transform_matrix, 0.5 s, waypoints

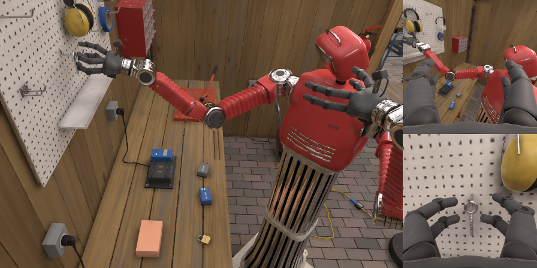R 729 -637 840, 73 -63 27, -65 -76 0, 61, tips 18 -27 131, 18 50 146, -18 27 131, -18 -27 131. L 374 91 910, -37 -93 -7, -93 36 11, 126, tips 18 74 147, 18 -74 147, -18 -74 147, -18 74 147. Camera 1105 326 1274, -56 -54 -63, -71 70 4
right matrix: -0.208 -0.650 0.731 0.729 0.172 -0.760 -0.627 -0.637 0.963 -0.005 0.270 0.840; gripper: 0.061; thumb: 0.018 -0.027 0.131; index: 0.018 0.050 0.146; middle: -0.018 0.027 0.131; ring: -0.018 -0.027 0.131
left matrix: 0.082 -0.927 -0.365 0.374 -0.106 0.356 -0.928 0.091 0.991 0.115 -0.069 0.910; gripper: 0.126; thumb: 0.018 0.074 0.147; index: 0.018 -0.074 0.147; middle: -0.018 -0.074 0.147; ring: -0.018 0.074 0.147

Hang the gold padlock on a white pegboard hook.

right matrix: -0.154 -0.667 0.729 0.650 0.113 -0.744 -0.658 -0.547 0.982 -0.019 0.190 0.803; gripper: 0.073; thumb: 0.018 -0.035 0.134; index: 0.018 0.053 0.147; middle: -0.018 0.035 0.135; ring: -0.018 -0.035 0.134
left matrix: 0.082 -0.927 -0.365 0.373 -0.106 0.356 -0.928 0.091 0.991 0.115 -0.069 0.910
